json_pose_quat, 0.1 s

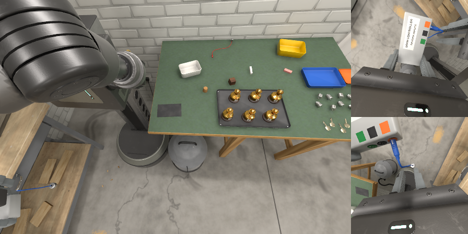R 482 -47 302, 19 20 -96, 50 -86 -8, 23. L 522 66 354, 13 -22 -97, -87 -50 0, 54. Base. Camera 444 493 737, -44 -11 -89, -9 99 -7
{"right": {"position": [0.482, -0.047, 0.302], "rotation": [0.075, -0.957, -0.254, -0.118], "gripper": 0.023}, "left": {"position": [0.522, 0.066, 0.354], "rotation": [0.065, 0.858, -0.496, 0.112], "gripper": 0.054}, "base": [0.000, 0.000, 0.000]}

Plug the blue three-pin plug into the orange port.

{"right": {"position": [0.481, -0.047, 0.302]}, "left": {"rotation": [0.066, 0.858, -0.496, 0.113], "gripper": 0.040}, "base": [0.000, 0.000, -0.011]}
